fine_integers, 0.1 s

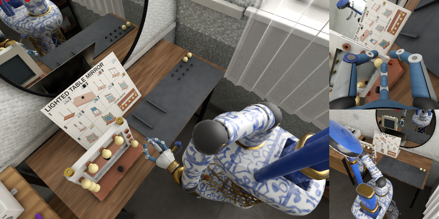R 409 309 96, 98 -16 -7, -7 0 -100, 30, tips 0 -24 145, 19 11 144, -20 11 144. Base. Camera 171 507 905, 30 -41 -86, -80 -60 0
40879,30850,9554,-11760,13794,-12986,3006,0,-2417,14491,1938,1119,14435,-1953,1124,14428,0,0,0

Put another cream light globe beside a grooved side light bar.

43617,25000,10500,-10984,16485,-14044,3991,0,-2781,14644,2379,1438,14617,-2389,1428,14611,-3,-3,1
